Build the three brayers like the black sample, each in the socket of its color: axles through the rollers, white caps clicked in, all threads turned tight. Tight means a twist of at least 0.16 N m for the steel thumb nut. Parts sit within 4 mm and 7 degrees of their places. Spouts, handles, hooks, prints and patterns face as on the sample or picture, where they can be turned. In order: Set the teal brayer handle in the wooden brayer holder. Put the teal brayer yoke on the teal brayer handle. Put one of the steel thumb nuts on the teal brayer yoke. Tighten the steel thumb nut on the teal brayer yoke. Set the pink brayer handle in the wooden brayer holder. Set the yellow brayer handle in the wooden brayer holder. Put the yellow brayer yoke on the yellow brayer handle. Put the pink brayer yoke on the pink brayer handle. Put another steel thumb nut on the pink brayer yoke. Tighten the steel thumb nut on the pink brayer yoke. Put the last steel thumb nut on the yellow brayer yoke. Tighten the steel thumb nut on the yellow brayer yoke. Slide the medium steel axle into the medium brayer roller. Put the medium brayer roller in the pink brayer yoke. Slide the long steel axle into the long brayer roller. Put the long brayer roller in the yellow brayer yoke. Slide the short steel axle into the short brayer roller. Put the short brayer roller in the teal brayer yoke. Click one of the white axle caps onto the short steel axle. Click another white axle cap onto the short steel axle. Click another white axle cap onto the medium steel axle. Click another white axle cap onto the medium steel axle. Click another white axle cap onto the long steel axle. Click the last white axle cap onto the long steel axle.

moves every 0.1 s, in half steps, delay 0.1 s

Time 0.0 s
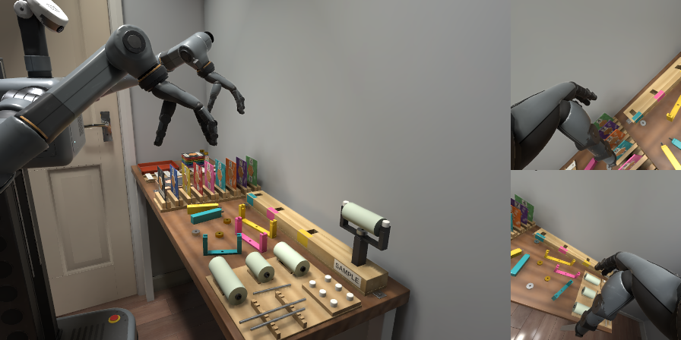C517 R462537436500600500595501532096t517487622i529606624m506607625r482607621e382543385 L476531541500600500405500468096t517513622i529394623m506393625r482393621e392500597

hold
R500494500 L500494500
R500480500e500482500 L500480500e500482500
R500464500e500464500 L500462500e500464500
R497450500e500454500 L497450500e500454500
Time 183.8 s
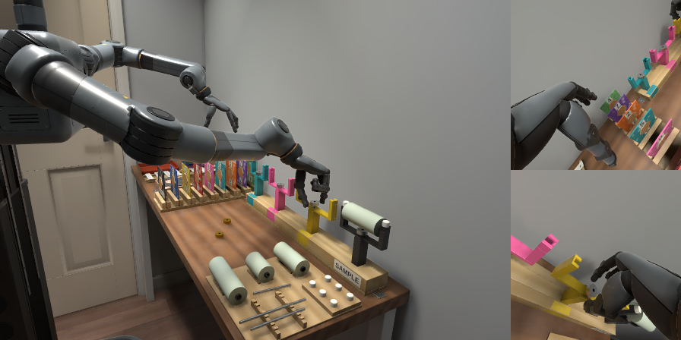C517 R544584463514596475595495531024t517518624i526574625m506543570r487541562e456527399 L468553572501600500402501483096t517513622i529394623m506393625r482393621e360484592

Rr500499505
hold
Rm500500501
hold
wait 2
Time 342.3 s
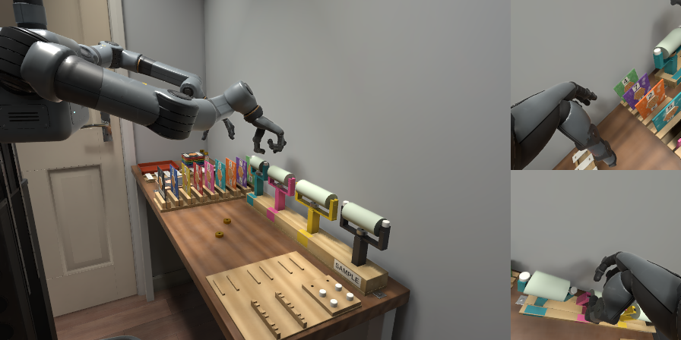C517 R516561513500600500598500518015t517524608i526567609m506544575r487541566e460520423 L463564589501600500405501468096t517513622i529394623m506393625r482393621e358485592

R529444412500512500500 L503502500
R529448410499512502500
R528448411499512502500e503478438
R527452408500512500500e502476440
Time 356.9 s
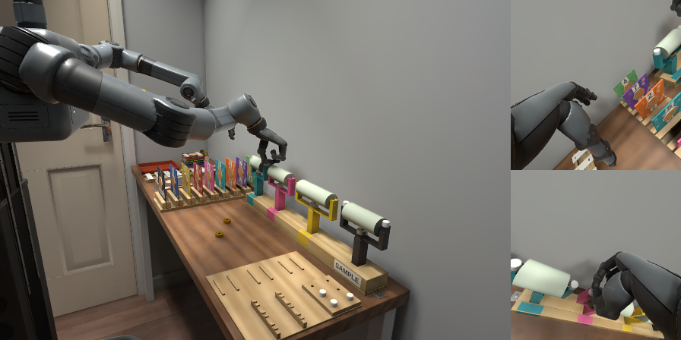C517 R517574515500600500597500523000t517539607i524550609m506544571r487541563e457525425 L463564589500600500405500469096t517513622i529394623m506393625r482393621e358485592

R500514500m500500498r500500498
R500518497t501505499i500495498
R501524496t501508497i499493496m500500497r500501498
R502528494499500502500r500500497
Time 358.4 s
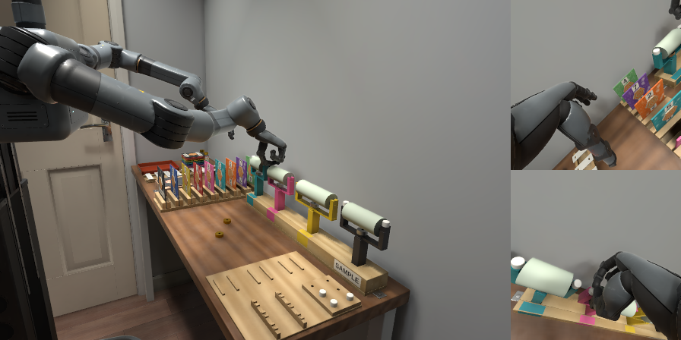C517 R517575515499600501597500523000t518536606i525557608m506545569r487542561e457526425 L463564589500600500405501468096t517513622i529394623m506393625r482393621e358485592

R509462457500494500500t500490501
R511468434500492500500t500498499i500502500m500500502
R516478413500492500500e502492415
R520490401500490500500e498490407
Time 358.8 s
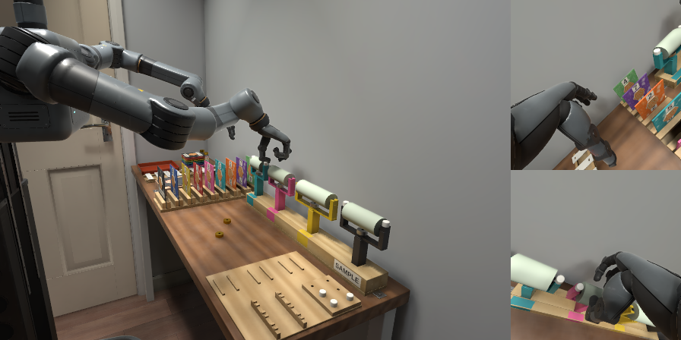C517 R519569505499600500596500527015t517524608i526568609m506544575r487540566e458524412 L463564589500600500405501469096t517513622i529394623m506393625r482393621e358485592

R523498398500488500500
R521504396500488500500
R521504396500488500500
R520508398499488502500
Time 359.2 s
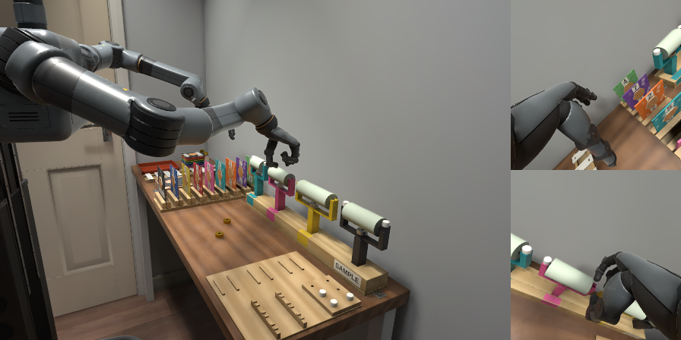C517 R524569483500600500593500535014t517525608i526567609m506544575r487541566e455523392 L464564589500600500405500469096t517513622i529394623m506393625r482393621e358485592

R523510398499488502500e476480428
R523514398500490500500e473478431
R521516399500490500500e472478437
R521520399502488501500
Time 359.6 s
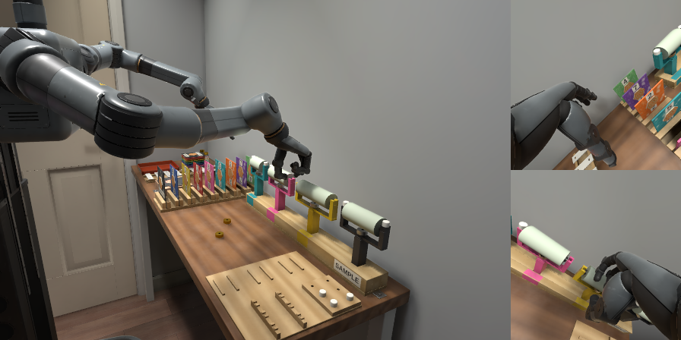C517 R529571461500600500590500543014t517525608i526567609m506544575r487540566e450518378 L463564589500600500405500469096t517513622i529394623m506393625r482393621e358485592

R521522399500488500500
R521526399500488500500
R522528402500488500500
R522534402499490502500
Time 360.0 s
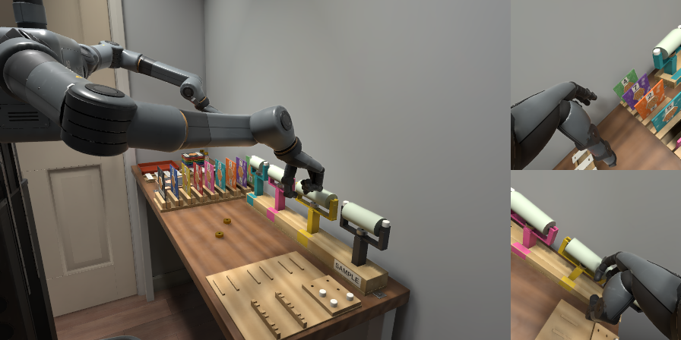C517 R534576439499600501586500551014t517525608i526567609m506544575r487540566e444515368 L463564589500600500405500469096t517513622i529394623m506393625r482393621e358485592

R519538405499490502500
R518544407500488500500
R518550411500488500500
R517560416500488500500
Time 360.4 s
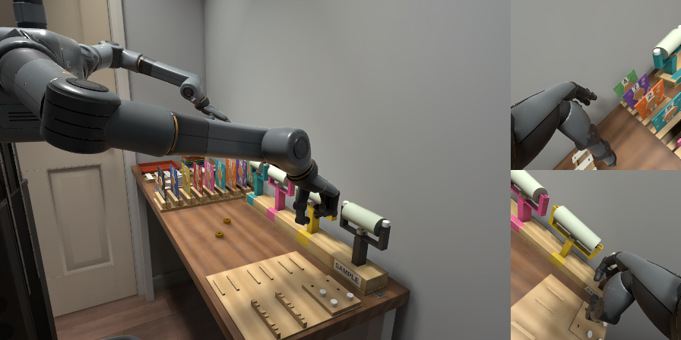C517 R538585419499600500581501558014t517525608i526567609m506544575r487541566e442515366 L463564589500600500405500469096t517513622i529394623m506393625r482393621e358485592

R517568426500488500500
R513576438498488499500
R510580453498490499500
R505570469498492499500
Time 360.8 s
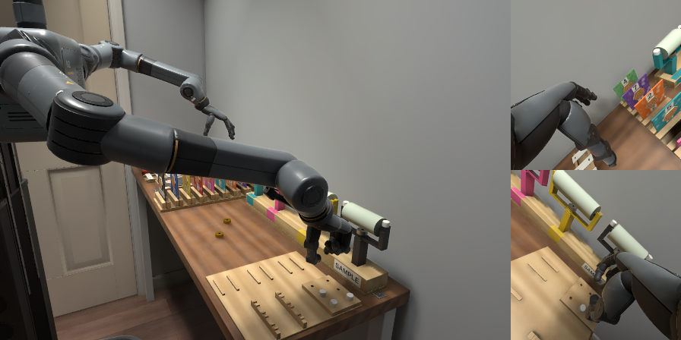C517 R541599404499600500576501565014t517525608i526567609m506544575r487541566e443522371 L464564589500600500405501469096t517513622i529394623m506393625r482393621e358485592

R503552485498494499500
R502530494498496499500
R501512498500498500500
hold
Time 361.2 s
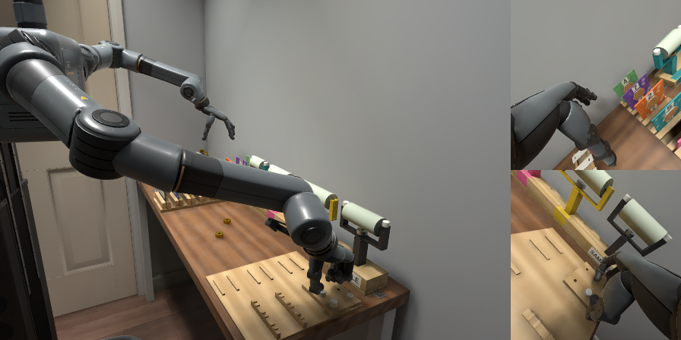C517 R542609401499600500573501568014t517525608i526567609m506544575r487540566e445526376 L464564589500600500405500468096t517513622i529394623m506393625r482393621e358485592

hold
hold
R498504499
R497512500
R499518502
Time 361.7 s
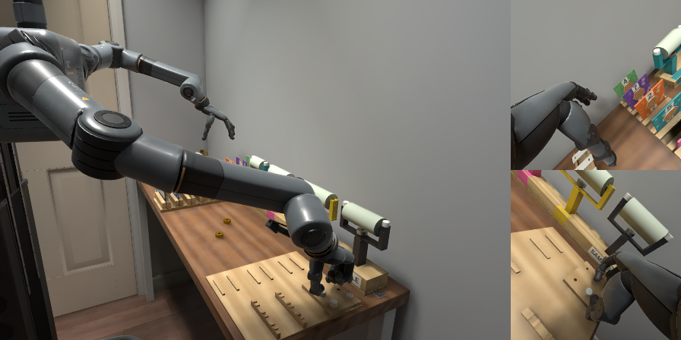C517 R542610401499600500573501568014t517525608i526567609m506544575r487540566e445527377 L463564589500600500405500468096t517513622i529394623m506393625r482393621e358485592

R499520502498500499500
R500518500
R497514500
R500506500
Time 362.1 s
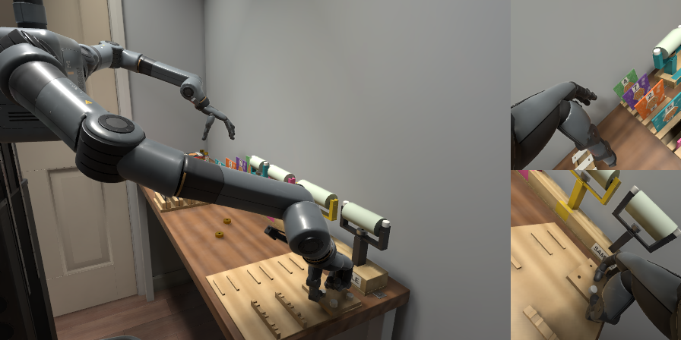C517 R542614401499600500573501568014t517525608i526567609m506544575r487541566e446529379 L464564589500600500405500469096t517513622i529394623m506393625r482393621e358485592

hold
R500500500
hold
Rt500503500i500497500
Rt500505500i500495500
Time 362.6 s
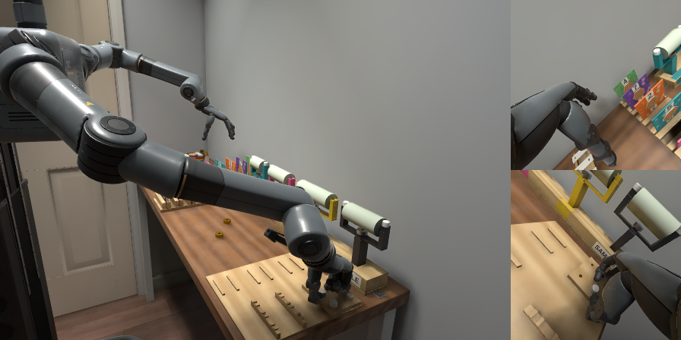C517 R542615401499600500573501568014t517525608i526567609m506544575r487540566e446529379 L463564589500600500405500469096t517513622i529394623m506393625r482393621e358485592

hold
Ri500495500
Rt500502500i500495500
Ri500495500
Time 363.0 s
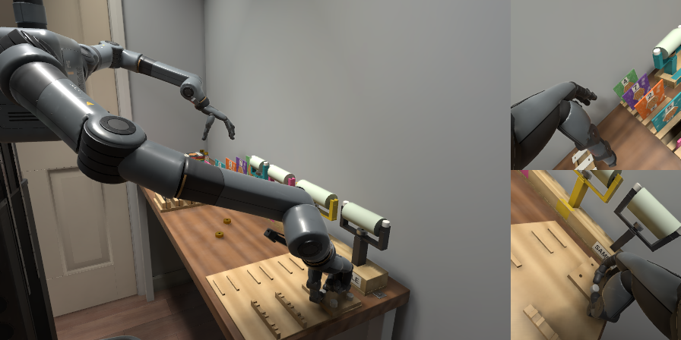C517 R541615401499600500573501568006t517530608i525561609m506544575r487540566e446529379 L463564589500600500405500469096t517513622i529394623m506393625r482393621e358485592

Rt500502500i500495500
Rt500503500i500495500
Rt500500499i500498499
Rt501503498i500496497m500500498r500500498
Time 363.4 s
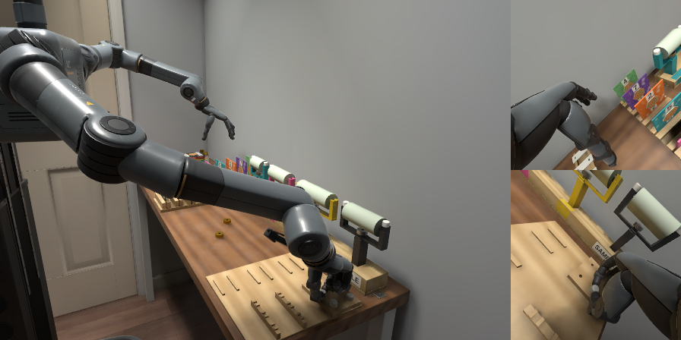C517 R542614401499600500573501568003t517531608i525557610m506544575r487540566e446529379 L463564589500600500405500469096t517513622i529394623m506393625r482393621e358485592

Rt501506496i500494495m500500497r500500497
hold
Rt501508497i499492496m500500497r500500497
Rm500500497r500500497
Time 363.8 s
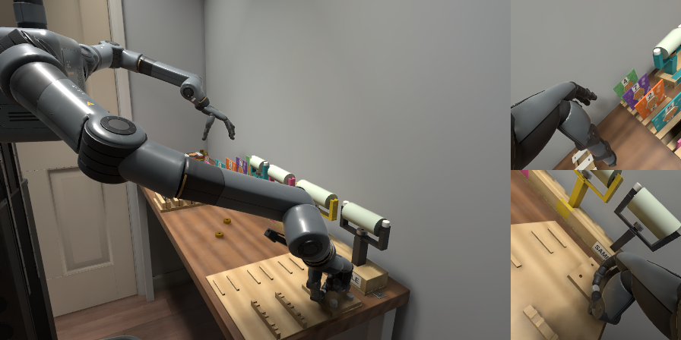C517 R542615401499600500573501568002t517532607i525557608m506544572r487541563e446529379 L463564589500600500405500468096t517513622i529394623m506393625r482393621e358485592

Rm500500497
Rm500500497r500500497
Rm500500497
hold
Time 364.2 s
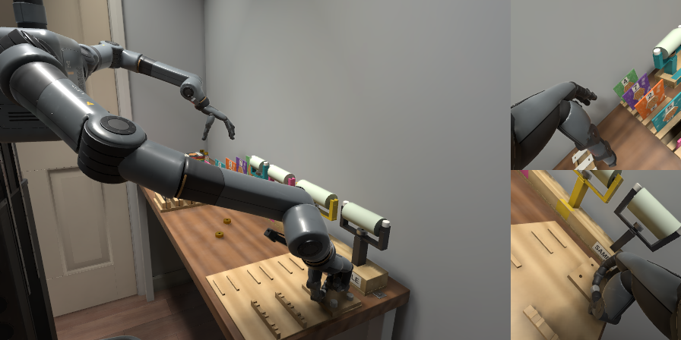C517 R542615401499600500573501568002t517532607i525557609m506544568r487541560e446529379 L463564589500600500405500468096t517513622i529394623m506393625r482393621e358485592

R500492500m500500497r500501498
R500482500e499484484
R500460503500504500500
R499438512500506500500m500501498r500501498
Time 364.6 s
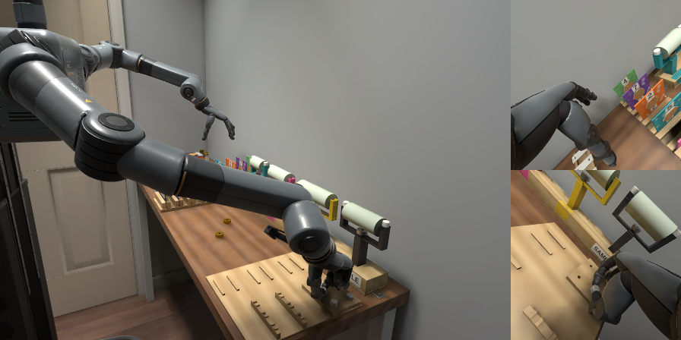C517 R542610401499600499574501567002t517532607i525557609m506544565r487542558e445526376 L464564589500600500405500469096t517513622i529394623m506393625r482393621e358485592

R496418522500510500500
R494408535500512500500
R493410554500514500500
R492418569502516501500
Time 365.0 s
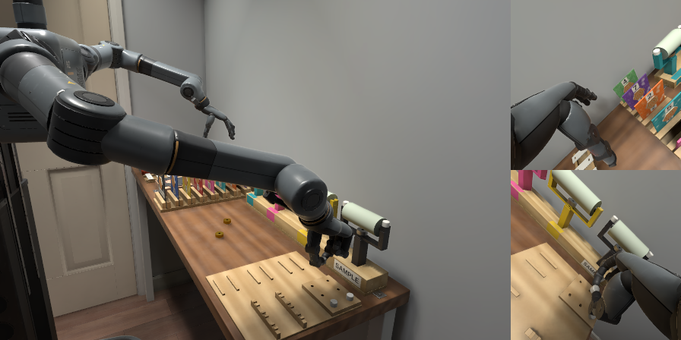C517 R541592409500600499579501561003t517532607i525557609m506545564r486542556e442516367 L463564589500600500405500469096t517513622i529394623m506393625r482393621e358485592

R491428580502516501500
R490438589500516500500
R489446596500516500500
R490454599502516501500
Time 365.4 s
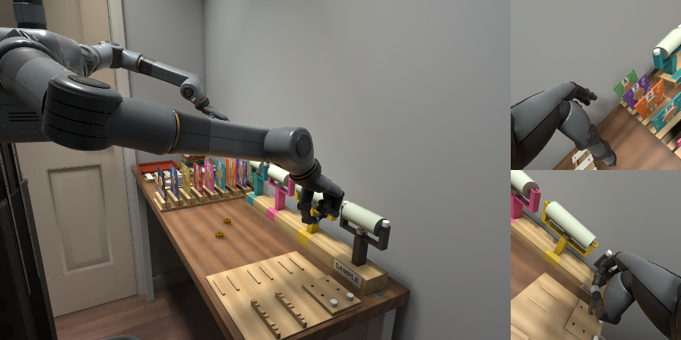C517 R538578427500600499586501551003t517532607i525557609m506545564r486542556e444513367 L463564589500600500405500469096t517513622i529394623m506393625r482393621e358485592

R489462601502516501500
R488468605500516500500e528510540
R487474607500516500500e531514550
R487480607500514500500e532516558
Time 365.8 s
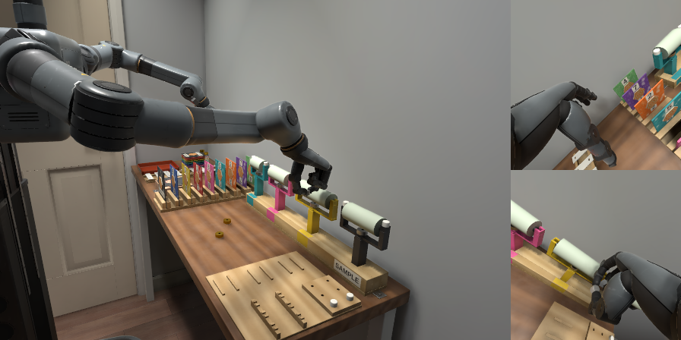C517 R536571449499600499592501540003t516532607i525557609m506545564r486542556e450516376 L463564589500600500405500468096t517513622i529394623m506393625r482393621e358485592

R488486608501514498500e532518565
R487490609501516498500
R487498607500516500500
R487506602500514500500
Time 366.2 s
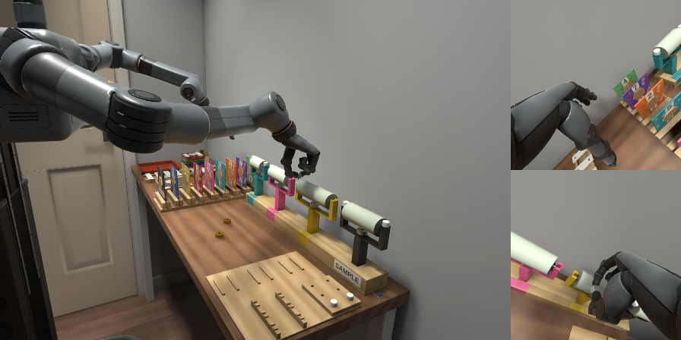C517 R533569472499600500596501530003t516532607i525557609m506545564r486542556e456520392 L463564589500600500405500469096t517513622i529394623m506393625r482393621e358485592

R491514587500512500500
R492520566500510500500
R495518538
R498512516501502498500
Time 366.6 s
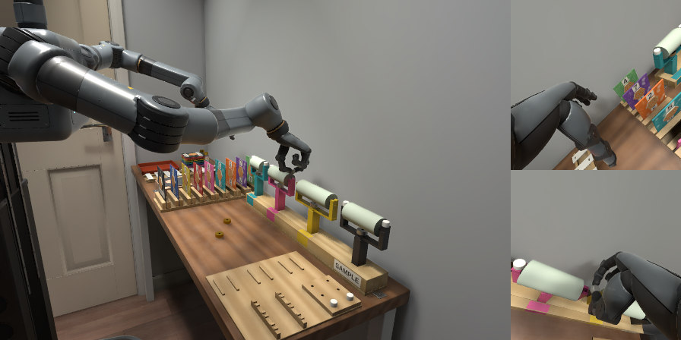C517 R531573487499600499597501523003t516532607i525557609m506545564r486542556e458523405 L463564590500600500405500468096t517513622i529394623m506393625r482393621e358485592

R499506502t503507498r500501500
R498504499
hold
hold
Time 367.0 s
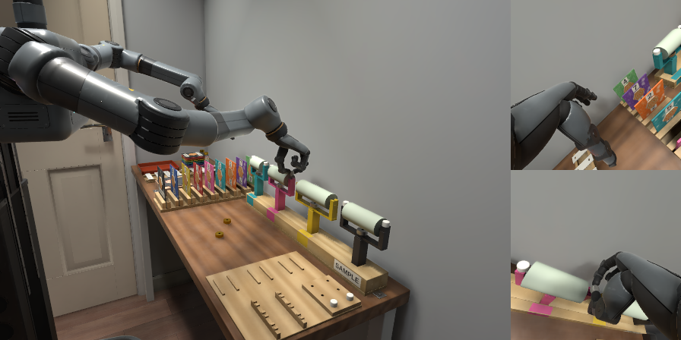C517 R531574488500600500597500522003t517532607i525557609m506545564r486543556e458524405 L463564589500600500405500469096t517513622i529394623m506393625r482393621e358485592

hold
R500504500
R501506498
R501508498
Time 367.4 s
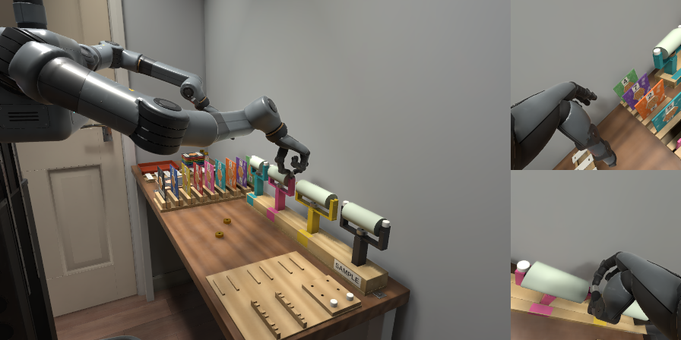C517 R531574488500600500597500523003t517532607i525557609m506545564r486543556e458524405 L463564589500600500405500469096t517513622i529394623m506393625r482393621e358485592

R503508500
R500510500
R500508500
R500508500e503496500
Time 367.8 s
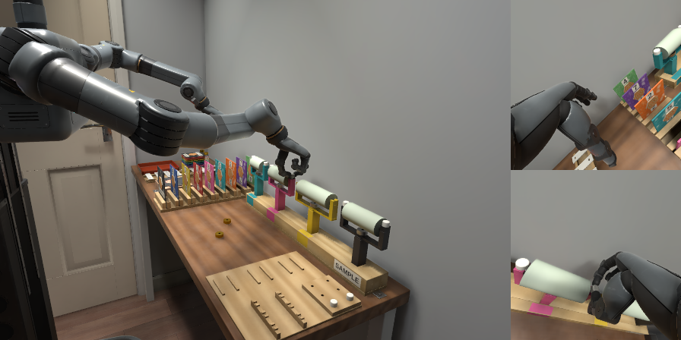C517 R531576488500600500597500523003t517532607i525557609m506545564r486543556e458525406 L463564589500600500405500469096t517513622i529394623m506393625r482393621e358485592

hold
hold
hold
hold
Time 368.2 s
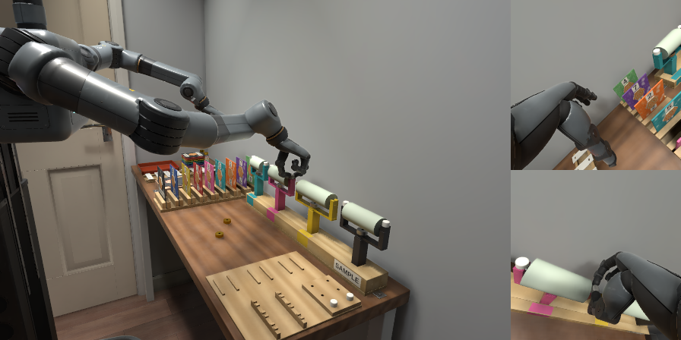C517 R531576488500600500597500522003t517532607i525557609m506545564r486543556e458524406 L463564589500600500405501469096t517513622i529394623m506393625r482393621e358485592

hold
hold
Rt501506498i499492495
Rt501503499i500496498
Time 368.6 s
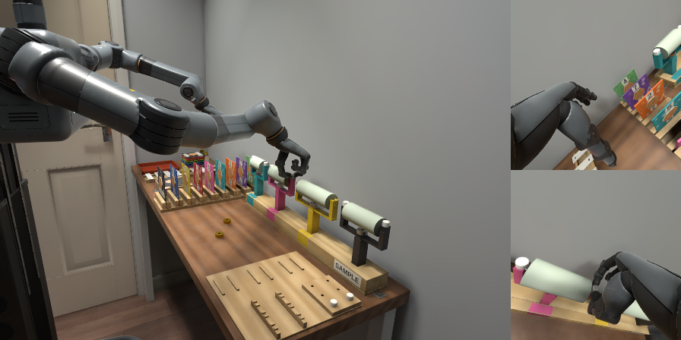C517 R531576488500600500597500522003t517532607i525557609m506545564r486543556e458524406 L463564589500600500405501469096t517513622i529394623m506393625r482393621e358485592

Rt500499500i500500501
Ri500501500
Rt500498500i500502500
Rt500498500i500503500
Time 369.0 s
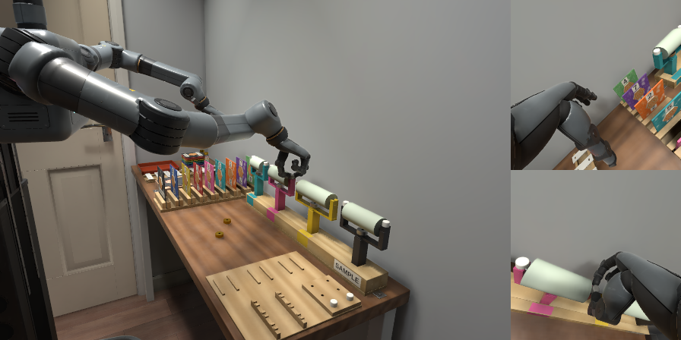C517 R531577488500600500597500523005t517530607i525558609m506545564r486543556e458524406 L463564589500600500405501469096t517513622i529394623m506393625r482393621e358485592

R500502500t500496500i500504500
Rt501496500
Rt500499500i500504500m500499504r500498504
Rt500502500m500499507r500499505
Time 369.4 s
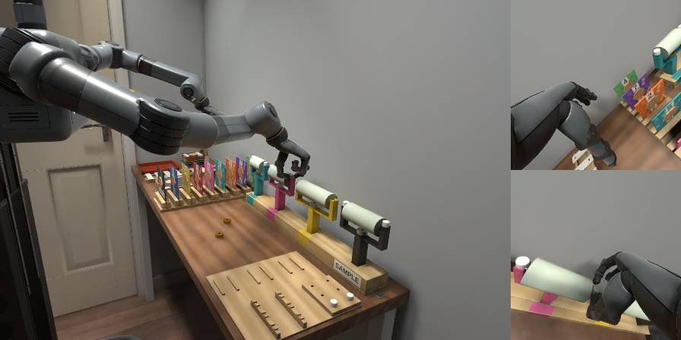C517 R531577488500600500597500523011t517526607i525562609m506545564r486543557e458524406 L463564589500600500405500468096t517513622i529394623m506393625r482393621e358485592

Rm500498508r500499505
Rm500500506r500499506
Rm500500504
R500496500m500501503r500499504
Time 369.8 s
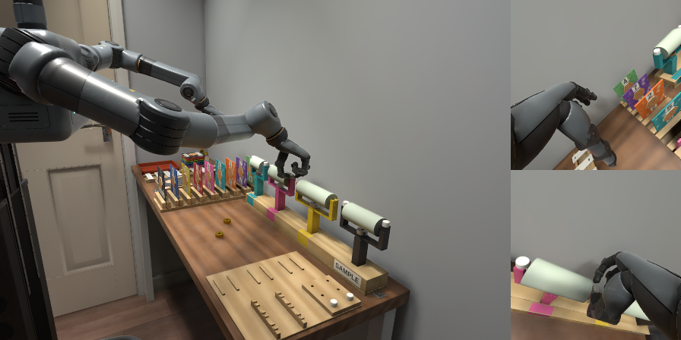C517 R531577488500600500597500523009t517529607i525564609m506544573r487541564e458524406 L463564589500600500405500468096t517513622i529394623m506393625r482393621e358485592

R500490500
R501484498r500500502
R500484497
R498488499
